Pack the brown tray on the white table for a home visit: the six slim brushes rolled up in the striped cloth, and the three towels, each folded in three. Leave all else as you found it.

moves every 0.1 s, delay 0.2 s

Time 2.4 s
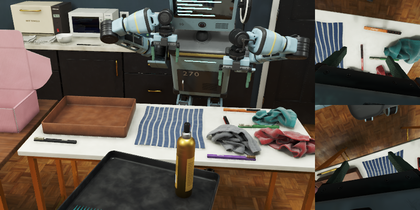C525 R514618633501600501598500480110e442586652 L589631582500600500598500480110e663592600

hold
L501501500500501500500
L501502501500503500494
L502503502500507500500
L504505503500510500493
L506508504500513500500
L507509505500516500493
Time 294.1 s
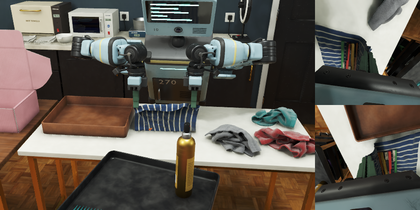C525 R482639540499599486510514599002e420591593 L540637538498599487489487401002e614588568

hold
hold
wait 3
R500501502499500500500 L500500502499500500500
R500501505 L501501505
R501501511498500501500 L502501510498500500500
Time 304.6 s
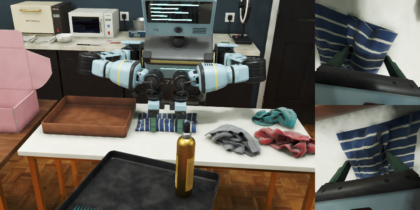C525 R500669556500600500505500600097e428606583 L528669554500600501495501400095e604605561

R499500498 L499501497
R499500497500500500497 L500500497500500500497
R500500497
R500500498500500500497 L500500498499500500497
R500500498 L500500497
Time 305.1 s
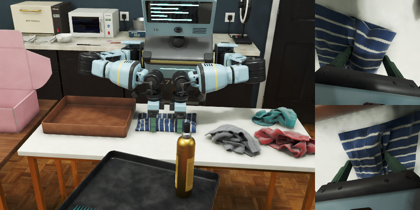C525 R500669555500600500505500600091e428606583 L527669553500600501495501400089e604605561

R500500497499500500497 L500500497500500500497
R500500497 L500500497
R500501497500500500497 L500500498500500500497
R500501497 L500500498
R500500497500500500497 L500500497500500500497
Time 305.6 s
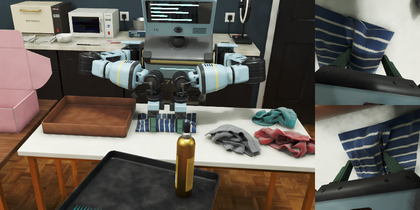C525 R500669553500600500505501600082e429606583 L527669552500600500495500400080e604605561

hold
R499500498500500500497 L500500498500500500497
hold
R500500500500500500497 L500500500500500500497
hold
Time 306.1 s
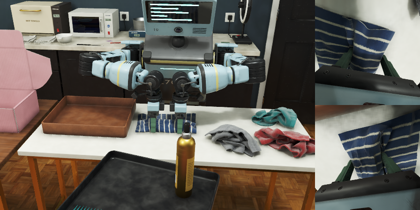C525 R500669552500600500505500600076e429607582 L527669551500600500495500400074e604606561

R500500500500500500497 L500500500500500500497
hold
R500501500500500500497 L500500499500500500497
hold
R500500500500500500497 L500500500500500500497
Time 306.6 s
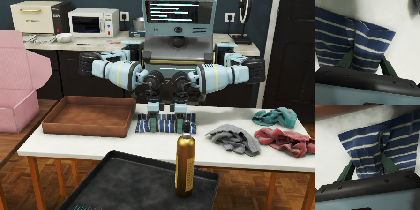C525 R500669552500600500505500600069e429607582 L527669551500600500495500400065e604606561

R500500500
R500500500500500500497 L500500500500500500497
hold
R500500500500500500497 L500500500500500500497
hold
